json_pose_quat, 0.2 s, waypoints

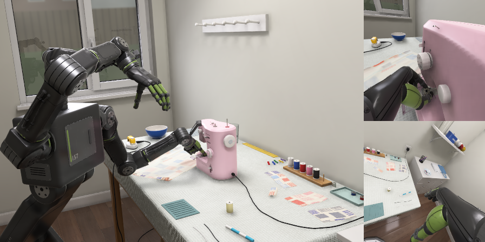R 355 65 464, 0 0 -100, 100 0 0, 96, tips 15 -12 123, 21 106 124, 4 106 125, -13 107 122, -28 104 102. L 311 702 83, 51 41 -76, 62 -79 -1, 7, tips 17 -31 124, 16 -60 125, 7 -45 63, -10 -43 56, -22 -42 51. Camera 939 -1101 718, -37 90 -23, 93 36 -6
{"right": {"position": [0.355, 0.065, 0.464], "rotation": [0.000, -0.707, -0.707, 0.001], "gripper": 0.096, "thumb": [0.015, -0.012, 0.123], "index": [0.021, 0.106, 0.124], "middle": [0.004, 0.106, 0.125], "ring": [-0.013, 0.107, 0.122], "little": [-0.028, 0.104, 0.102]}, "left": {"position": [0.311, 0.702, 0.083], "rotation": [0.117, -0.887, -0.306, -0.326], "gripper": 0.007, "thumb": [0.017, -0.031, 0.124], "index": [0.016, -0.060, 0.125], "middle": [0.007, -0.045, 0.063], "ring": [-0.010, -0.043, 0.056], "little": [-0.022, -0.042, 0.051]}}

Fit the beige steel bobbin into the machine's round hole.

{"right": {"position": [0.355, 0.066, 0.464]}, "left": {"position": [0.312, 0.701, 0.081], "rotation": [0.116, -0.887, -0.306, -0.325], "gripper": 0.012, "thumb": [0.017, -0.026, 0.124], "index": [0.017, -0.065, 0.126]}}
